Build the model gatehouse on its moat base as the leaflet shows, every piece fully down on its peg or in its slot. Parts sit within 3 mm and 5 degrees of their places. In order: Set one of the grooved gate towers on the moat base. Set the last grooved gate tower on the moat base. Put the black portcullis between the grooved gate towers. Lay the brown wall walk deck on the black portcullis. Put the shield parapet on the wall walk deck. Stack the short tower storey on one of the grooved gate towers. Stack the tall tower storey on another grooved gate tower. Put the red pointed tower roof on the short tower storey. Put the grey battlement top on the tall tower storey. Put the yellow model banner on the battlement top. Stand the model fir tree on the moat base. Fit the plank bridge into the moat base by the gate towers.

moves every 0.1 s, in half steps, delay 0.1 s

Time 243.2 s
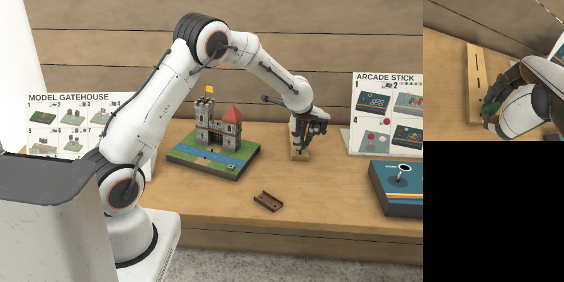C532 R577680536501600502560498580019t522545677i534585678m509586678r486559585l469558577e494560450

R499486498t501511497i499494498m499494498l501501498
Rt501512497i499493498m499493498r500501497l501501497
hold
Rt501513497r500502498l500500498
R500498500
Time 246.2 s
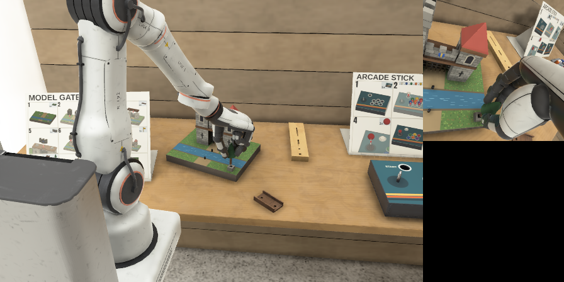C532 R513671511500600503585499553018t522546677i534585678m508585678r486561580l469559573e452534424

R499502498
hold
R500506500
R500510500501502497500
R500514500
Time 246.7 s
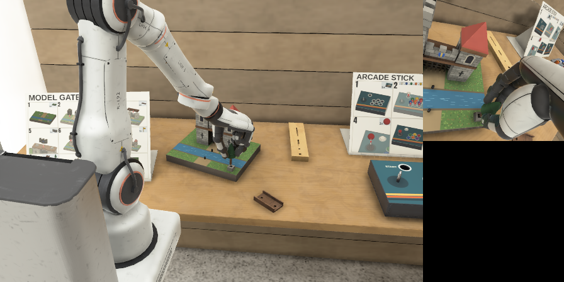C532 R513672511501600503585498553018t522546677i534585678m508585678r486561580l469559573e452534424

R500512500499500498500
R500510500
R500510500
R499510498
hold
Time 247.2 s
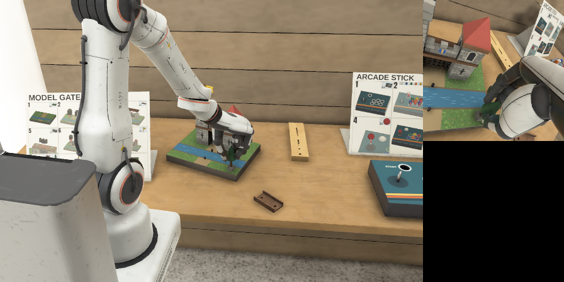C532 R513675511501600503585497553018t522546677i534585678m508585678r486561580l469559573e453535426

hold
Ri498493498m501493497r499500499l500501500
hold
hold
hold
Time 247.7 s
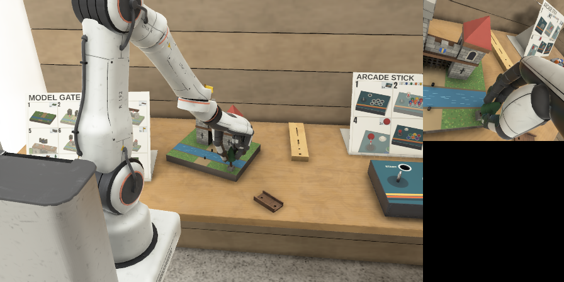C532 R513675511501600503585497553018t522546677i534584678m509585678r485561580l468560572e453535426

hold
R502502499
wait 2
R500502500
hold
R500508500
R500512500
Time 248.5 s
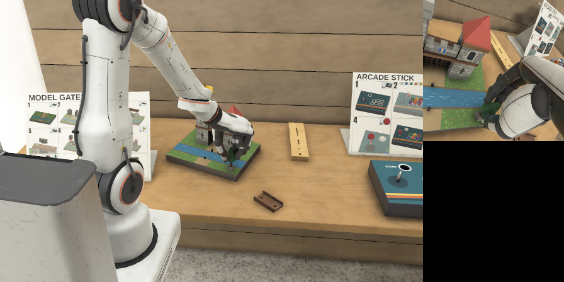C532 R513675511501600503585497553018t522546677i534584678m509585678r485561580l468560572e453535427

R500516500
R500514500
hold
R499506498
hold
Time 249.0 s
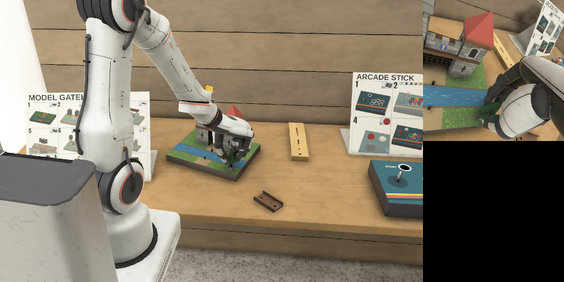C532 R513677511501600503585497553018t522546677i534584678m509585678r485561580l468560572e454535429

hold
Rt501509497i499495498m499495497
Rt500503499i500498499m500498499
Rt500499500i500501500m500501500
Rt500499500i500502500m500502500
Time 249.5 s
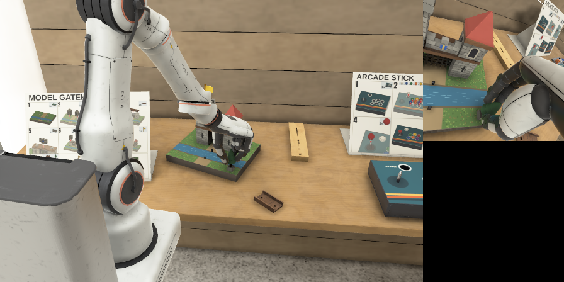C532 R513677511501600503585497553019t522545677i534584678m509585678r485561580l468560572e454535429

Rt500498500i500502500m500502500
Rt500498500i500503500m500503500
Rt500495500i500507500m500507500r500499502l500499502
Rt500494500i499508500m500508500r500500505l500500504
Rt500497500i500505500m500505500r501497508l501498505
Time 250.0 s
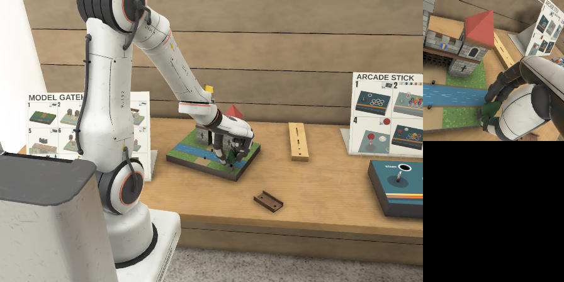C532 R513678511501600503585497553030t521540677i534591678m509592678r485560581l468559574e454535429

Rt500501500i500501500m500501500r500499504l502497508
Ri500499500m500498500r500497506l502497505
Rr500498505l501498504
Ri500499500r500498504l500500503
Rr500500503l500500502
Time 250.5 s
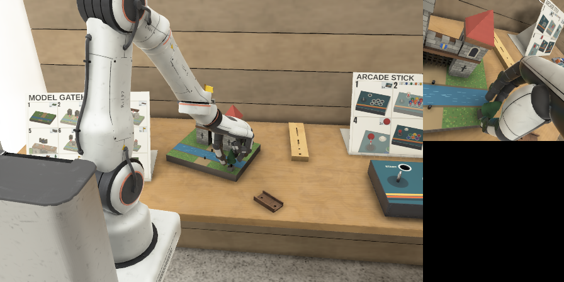C532 R513678511501600503585497553032t521540677i534593678m509593678r486556592l469555584e454535429

hold
R500498500l501500501
R500486500
R499468498
R499446498
R499428498
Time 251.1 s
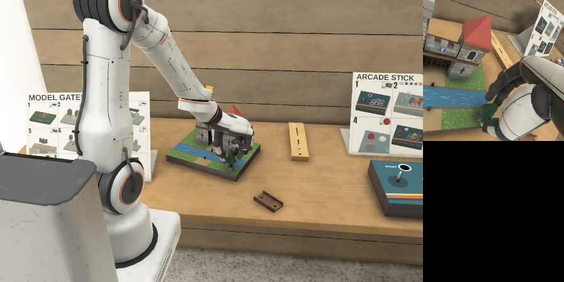C532 R513674511502600503585497553032t521540677i534593678m509593678r486557594l470556585e453534426

R499412498
R499410498
R497438499
R497474499
R500500500
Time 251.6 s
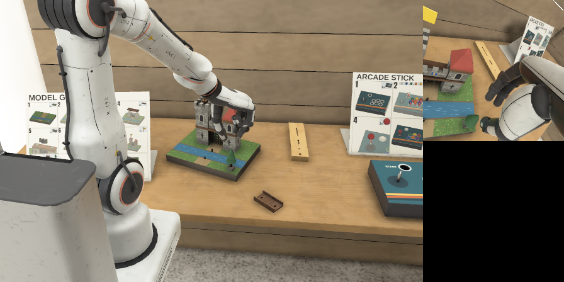C532 R513652510502600503585497553032t521540677i534593678m509593678r486557594l470556585e444533411

hold
hold
hold
Rt500499500i500502501
Rt500490502i499513503m499491494
Rt499472503i496532503m498475473
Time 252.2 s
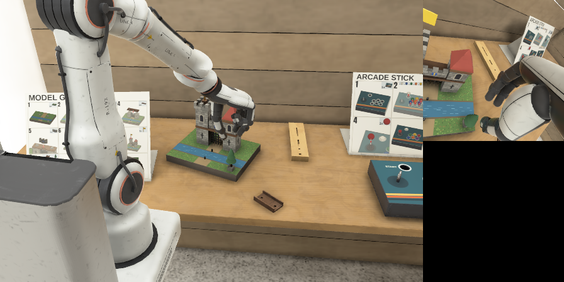C532 R513652510501600503585497553033t521540677i534594678m509593678r486557594l470556585e444533411

Rt500458501i495542500m499473451
Rt501459497i491535496m501485446
Rt501473495i492521494m502494465
Ri494509497
Rm500499492
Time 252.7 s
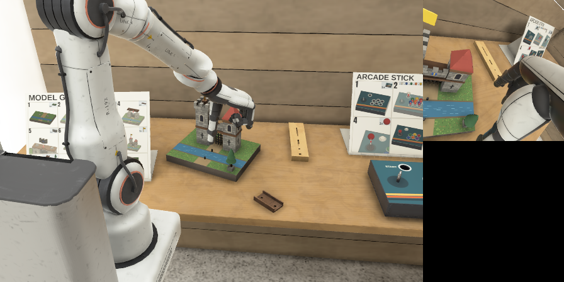C532 R513652510501600503585497553093t522488676i524642678m509563614r486557594l470556585e444533411

Rt500499500
Rm500501496
hold
hold
hold
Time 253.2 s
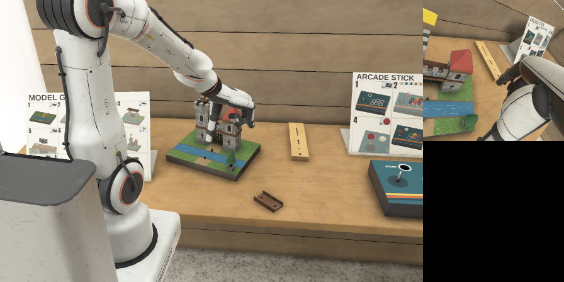C532 R513652510501600503585497553100t522484675i521648676m509562605r486557594l470556585e444533411

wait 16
R499458498503500501500t500504501i500492502
R501412497503498503500t500509502i500487502
R501392497506496504500t500514501i500484501
R504400494504496505500i500488500
R519420474506496508500t500507500i500489500
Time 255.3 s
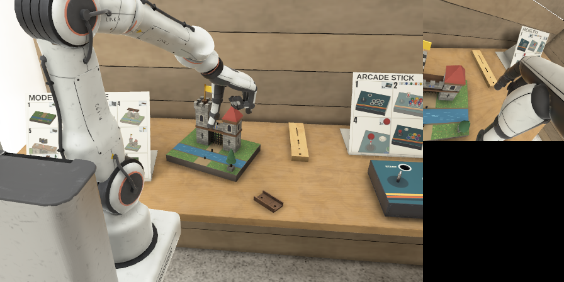C532 R513635510500600507584497554080t522495677i522631678m509562605r486557594l470556585e439533403

R536452455509494509500i500488500
R549500443510492508500t500503498i500489500
R550542442509494509500t500509500i500489496
R543556450508496507500t500512500i500488488
R535546460506498504500t500512500i500493491
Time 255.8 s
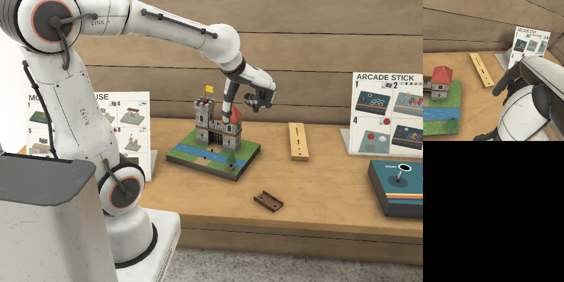C532 R524633497490598515581499559056t522509677i522609672m509562605r486557594l470556585e433534401

R528538465503498501500t499511500i500496491
R527538468503498501500t500509497i501498494
R527538468503498503500t500510490
R526538466503498503500t500507488i500500498
R525536469503498503500t499502493
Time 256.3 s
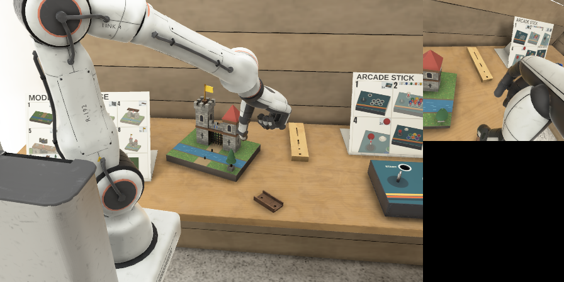C532 R530641489487597518580499560037t522525670i523604662m509562605r486557594l470556585e436533405

R526538466503498503500t500503495i500499499
R535552457504498505500t500505500i501494499m500500498r500500498l500500498
R544566447507496506500t501502495i500500501m500499500r500500501l501500500
R547580443508494507500t500499499i500502501m500500501r500500501
R543586450508496507500t500499497m500500501l500500501
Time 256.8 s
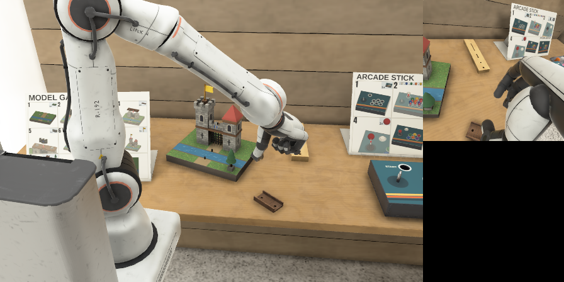C532 R540655478482596523578500563031t522530662i523602662m509562605r486557594l470555584e448533411

R532596464505496506500
R520602476504496505500
R509590487503498503500
R502570495503500501500
R500554500502500499500
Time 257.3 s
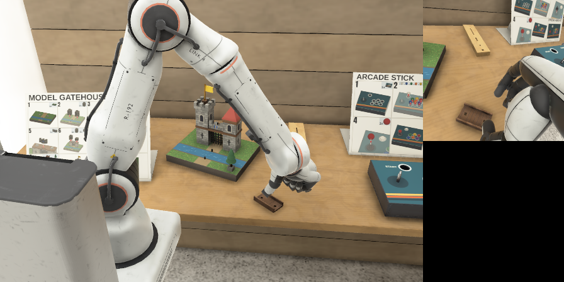C532 R546680471475593528575501566033t522529660i523604662m509562606r486557594l469555585e479540416

R500552500
R500536500500500500500
R498514501
hold
hold
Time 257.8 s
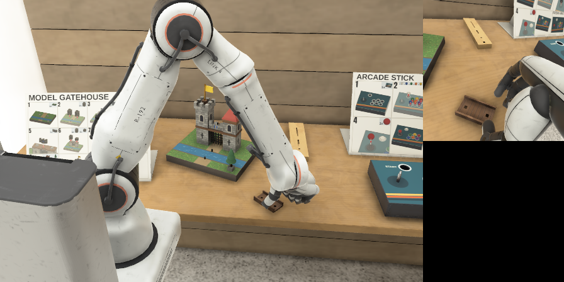C532 R546687471474592528575501566033t522529660i523604662m509562606r486557594l469555585e485543417

hold
R485518516
R473534528
R471540529
R481534520
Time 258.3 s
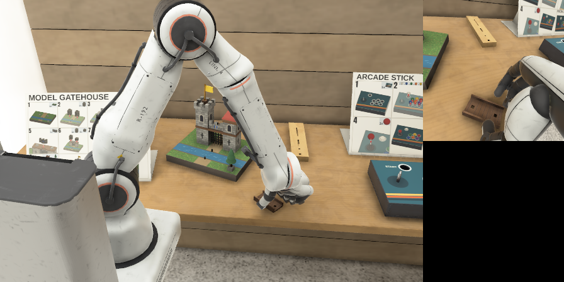C532 R542692475474593528575501566033t522529660i523604662m509562606r486557594l469555585e486544419

R490528511
R495524504
R498514501
hold
Rt501505495i501495495
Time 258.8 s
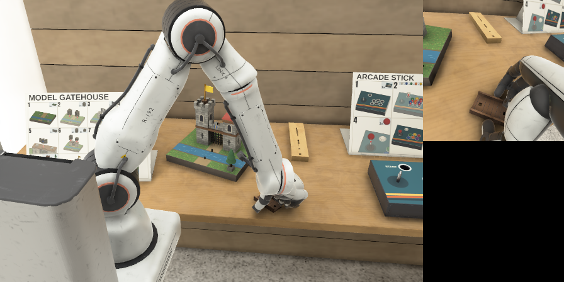C532 R540696477474593528575501566033t523529660i523604662m509562606r486557594l469555585e490546422

hold
hold
R500502500i500498499
Rt499498504i500497499r500500499
Rt500501503i501494498m500500497r500501497l501500497
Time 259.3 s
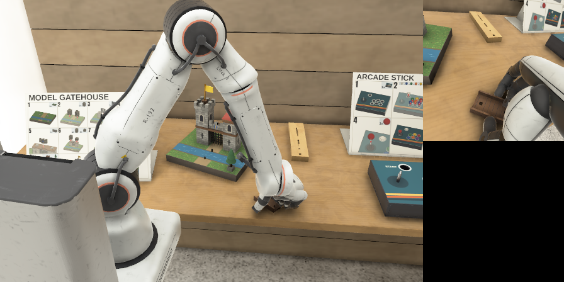C532 R540697477474593528575501566026t523533655i524599657m509562606r486557594l469555585e491547422

Rt500506501i501493498m500499495r500500496l501501496
Rt500507499i501494498r500500496l501501496
Rt501508495i501494498m500500495r500500496l501501496
Rm500500495r500500496
Rt501507496m500500496r500501496l500501497
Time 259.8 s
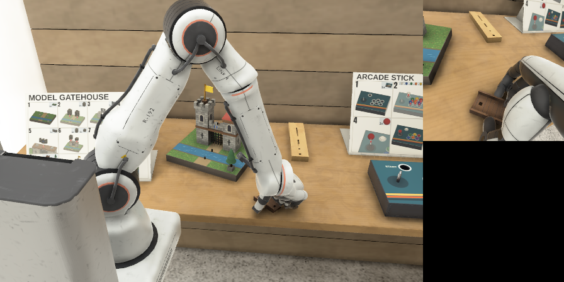C532 R540697477474593528575501566024t523534656i524596656m509562599r486557588l470557579e491547422

Rt501505499i501495499m500500496r500501496l500501497
Rt500503500i500497500m500500496r500501496l500501497
R500494500t500502500i500498500m500501496l500501497
R500478500m500502498r499502498
R498458501499500498500
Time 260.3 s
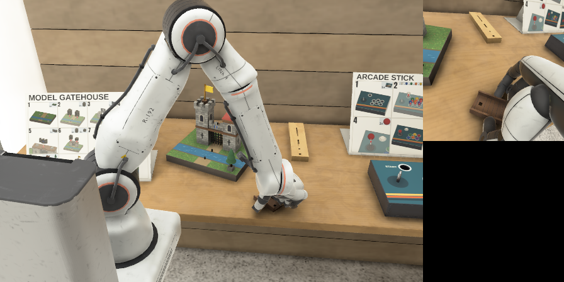C532 R540696477475593528575501566025t523533656i524597657m509562592r486558582l469559574e490547422

R497440499498504496500t500503499l501500500
R497422499497508497500t500504499i500496499r500501499
R496406502494512496500t501505498i501495498m500500499l500500499
R496412502492512497500t501506498m500500498r500501498
R498428501495510498500i501494498
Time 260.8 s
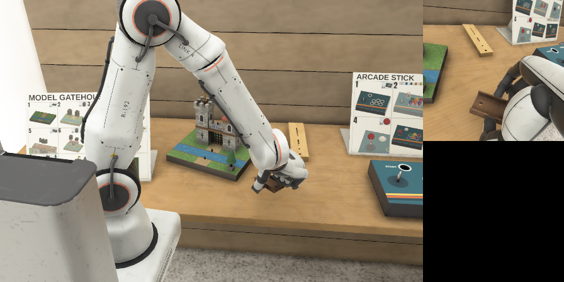C532 R540674477481594527581500559025t524534655i524596657m509563591r486560581l469559573e466536417

R500444500495508498500t500507498
R498448501497506497500m500501499r500501499
R498448501497506499500t501509497i501491498l500501499
R498450501496506500500
R500448500496506500500
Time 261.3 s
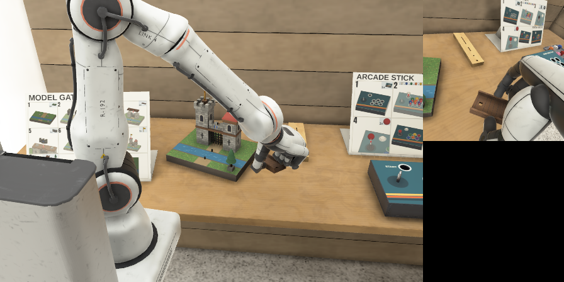C532 R540660477484596525584500554025t523534655i524596657m509564589r486561579l468559572e452533413

R498448501497506497500
R498448501497508497500
R498448501496508500500
R500448500496506500500
R501448502496506500500
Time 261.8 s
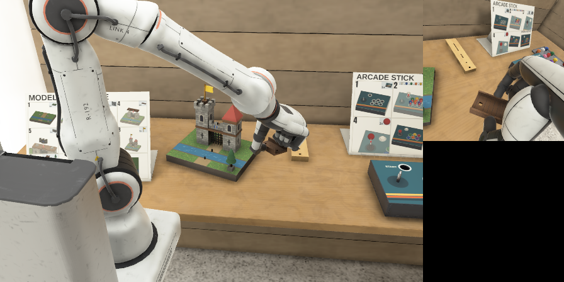C532 R540644477488597522588500547025t524534655i524596657m509564589r486561579l468560572e438533407

R497450503496508500500
R494450507496510500500
R493452508495510498500
R493452510495510498500
R489464514497512499500
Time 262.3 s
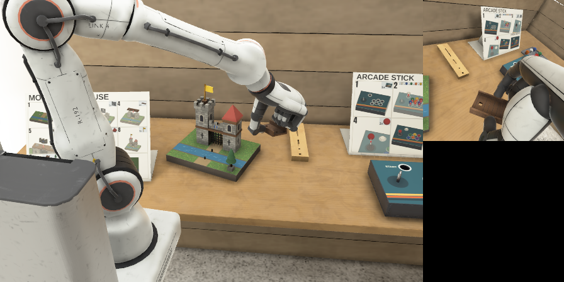C532 R539631478491598520592500539025t524534655i524596657m509564589r486561579l468560572e431534403

R480490524498516501500
R473508532498516501500
R472512535500516500500
R472518535500516500500
R474528534500516500500
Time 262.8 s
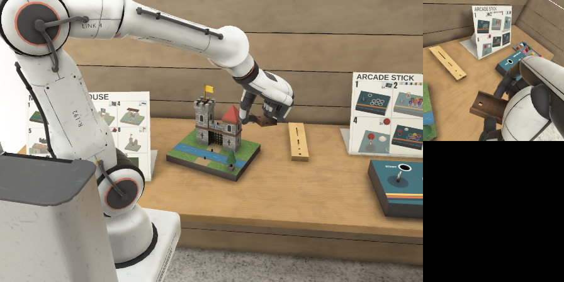C532 R533629485494598520597500525025t524534655i524596657m509564589r486561579l468560572e429535399

R474532534500514500500
R474534534501514502500
R474536534501514502500
R472536535500514500500
R472534535502514499500
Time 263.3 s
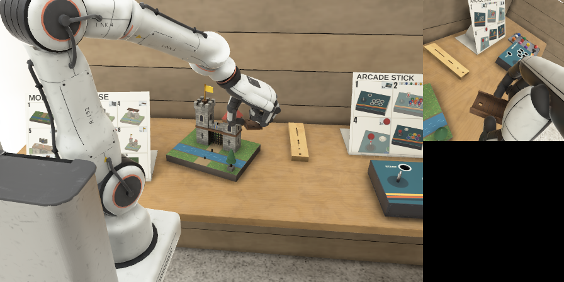C532 R525639495497598519599501510025t524534655i524596657m509564589r486561579l468560572e436533400

R474534534503514501500
R468542541501518502500
R455556556501524502500
R447566566500528500500
R446570569503528501500
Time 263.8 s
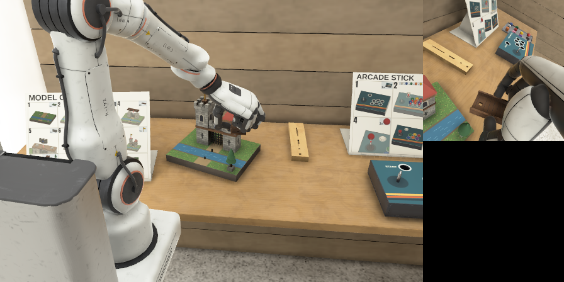C532 R517650506501598520600500493025t524534655i524596657m509564589r486561579l468560572e443533409

R444568570507528501500
R444568565511528499500
R445568563513528499500
R445570563514528498500
R450570558514526498500
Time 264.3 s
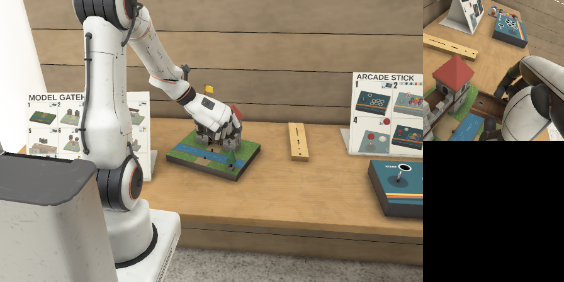C532 R500669526511596527593500463025t524534655i524596657m509564589r486561579l468560572e449539442

R460572547514522496500t500508498
R472568530510516498500
R488556512506508499500
R498536501
R501518497
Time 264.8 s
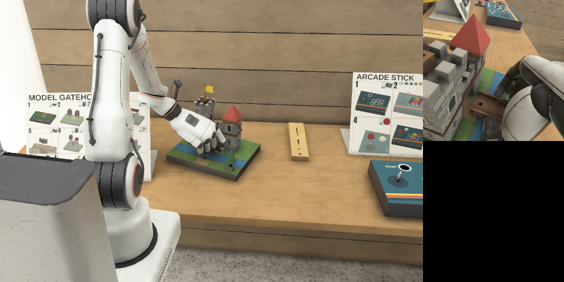C532 R494685533518593531587500451025t523534655i524596657m509564589r486561579l468560572e447548459

hold
Rt500505498i501493497
Rt500503499i501495498l501499501
R502504499499500498500m500499502r500500501
R500510500498502495500t501505499r500499502l501499502
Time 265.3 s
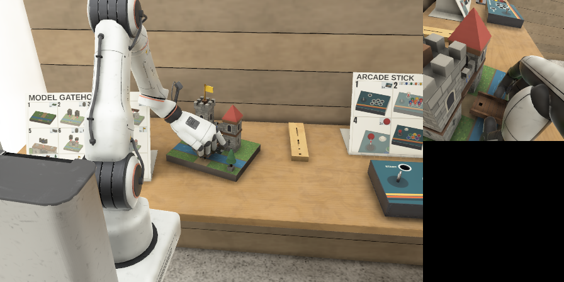C532 R495685533517593532588500452026t523533655i524596657m509564589r486561579l469559572e447548459

R500514500497502493500m500499502
R500514500
R500510500
R501508497
hold
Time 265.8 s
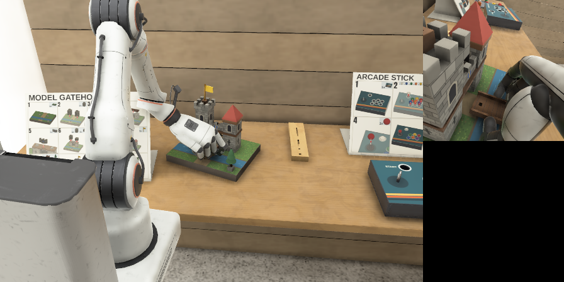C532 R495688533521593530587496451025t523533655i524596657m509563591r486560581l469558574e447550463

R499504498
R500504500
R500504500
R500504500
hold
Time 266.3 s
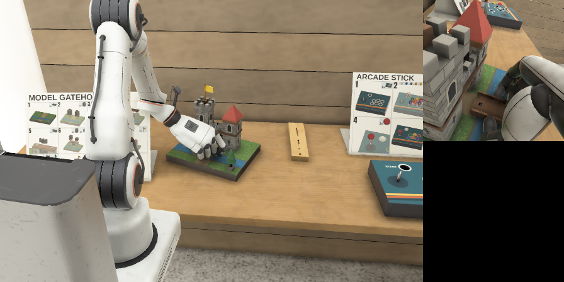C532 R495689533521593530587496451025t523533655i524596657m509563591r486560581l469558574e447550463

hold
hold
R499506498
R499508498
R499510498
R500510500
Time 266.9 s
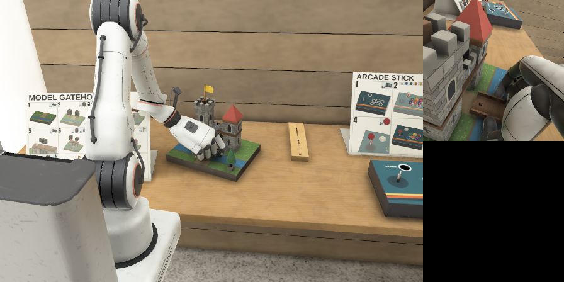C532 R495690533521593530587496451025t523533655i524596657m509563591r486560581l469558574e447551464

R500508500
hold
Ri501494498
Rt500506499m500500499
Rt500505499i500495498r500500499
Rt500502500i500498500
Rt500499500i500501500m500500501r500500501
Rt500498500i500501500r500500501
Rt500498500i500502500
Rt500497501i500502500
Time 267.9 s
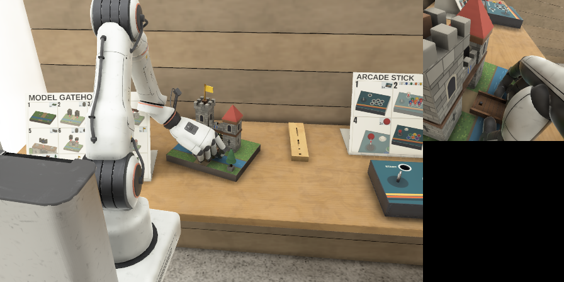C532 R495691533521593530587496451027t524532654i524598657m509563592r486560582l469558574e447551464

Rt499494507i499507504m500500502r500499501l500499501
Rt499494509i498506505m500499507r500497504l500500504
Rt497494509m500500509r500496505l500500505
Rt496493507i499501502m500500508r500499508l501499505
Rt498492505m500500506
R502514499t497491503m500499504r499501505l500500502
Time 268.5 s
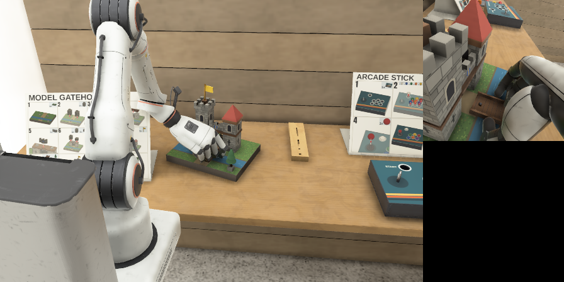C532 R495689533520593531587497451029t522534660i522605663m509562602r486557590l469557580e447550463

Rt495491502l500500502
R501512502t492492501m500500501r500500502l500500502
R500510500t492492500i500500499
Rl501499501
Rt494492501l501499501
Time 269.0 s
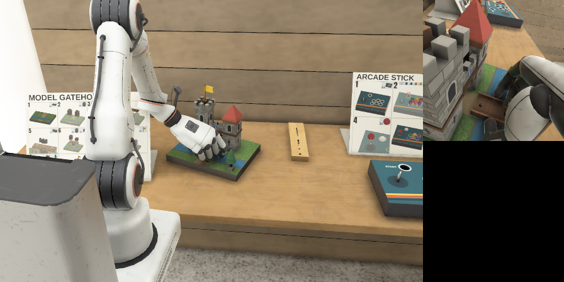C532 R495689533520593531587497451030t519532659i522605662m509562605r486557594l469557583e447550463

Rt494493501l501499501
Rl501499501
R498506496t495495500
R500494496
R503476492t496495500
R505454487499492498500t502498501
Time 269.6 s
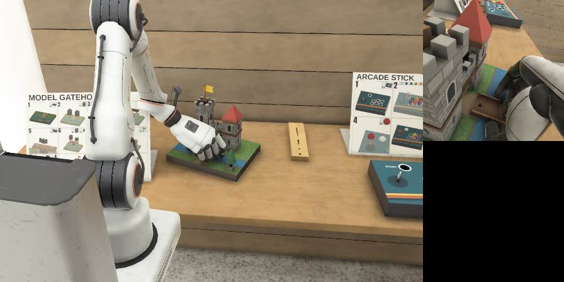C532 R495689533520593530587497451035t515527658i522605662m509562605r486557594l470555584e447550463

R509442481499484498500t507502502
R511448475502474499500t507504502
R509460472502466499500t505503501
R510468469502464499500t502501501
R508470470502464499500
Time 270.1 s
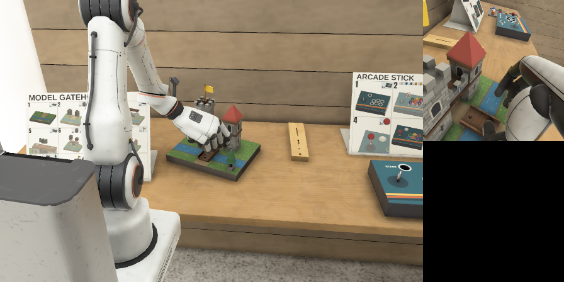C532 R497676528515593534595497468034t521529660i522605662m509562605r486557594l470555584e448540446

R509472472503464501500
R509472472501464502500
R511470471500464500500
R511470471502464499500
R511470471503464501500
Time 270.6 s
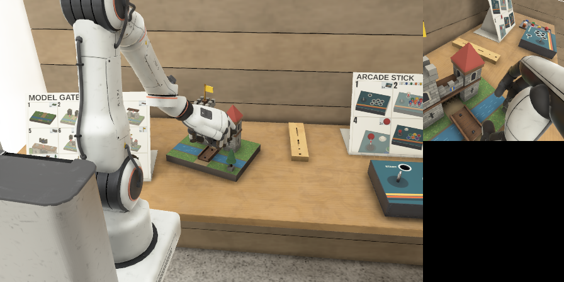C532 R498667521501593538600498503034t522528661i522605662m509562605r486557594l470555584e447534424

R509472472503464501500
R509470472500464500500
R510472473500466500500
R509478481501472502500
R507486486501480502500
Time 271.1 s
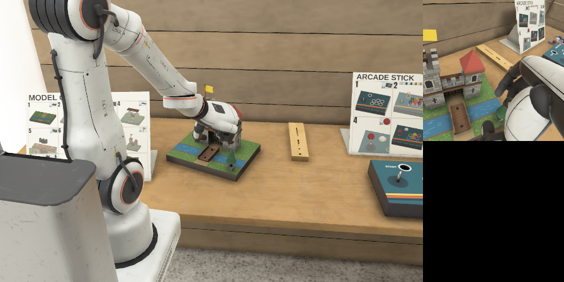C532 R500658513486592537592498540034t522528661i522605662m509562605r486557594l470555584e441533406

R505488491500486500500
R504490489500486500500
R504488485500484500500
R507480481499476503500
R509476476499468503500
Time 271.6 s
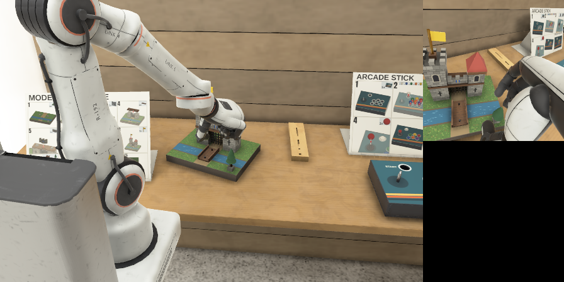C532 R501654510479592534584499554034t522528661i522605662m509562605r486557594l470555584e438533403

R510474473499464503500
R510474478501466502500
R507486486501480502500
hold
hold
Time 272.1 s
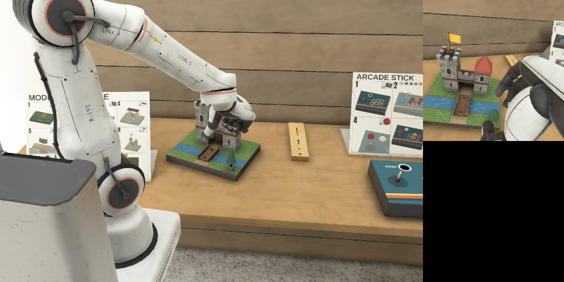C532 R502648504470591528568499574034t522528661i522605662m509562605r486557594l470555584e437533404

hold
hold
hold
hold
hold
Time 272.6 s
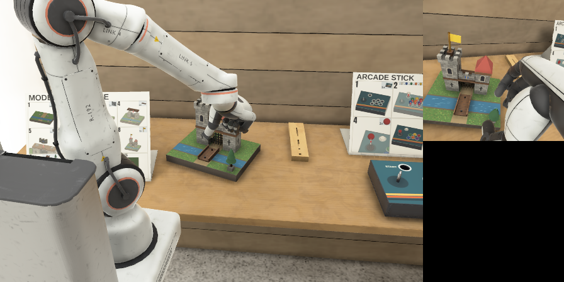C532 R502648504470591528568500574034t522528661i522605662m509562605r486557594l470555584e437533405

hold
hold
hold
